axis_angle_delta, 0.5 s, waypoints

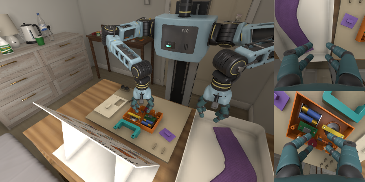R 467 -29 72, -2 -1 -100, 48 -88 0, 38, tips 19 -27 131, 19 27 131, -19 26 131, -19 -26 131. L 441 264 155, -3 0 -100, 0 -100 0, 32, tips 19 24 131, 19 -24 131, -19 -24 131, -19 24 131. Base. Camera 914 242 563, -67 -45 -59, -53 85 -4

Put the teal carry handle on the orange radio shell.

right position: 10.0 -1.3 0.0; rotation: 0.01 0.00 1.00 57.8; gripper: 3.8; thumb: 0.0 0.0 0.0; index: 0.0 0.0 -0.1; middle: 0.0 0.1 0.0; ring: 0.0 0.0 0.0
left position: 0.0 0.0 0.0; gripper: 3.3; thumb: 0.0 0.0 0.0; index: 0.0 -0.1 0.0; middle: 0.0 0.0 0.0; ring: 0.0 0.0 0.0
base: 0.0 0.0 0.0
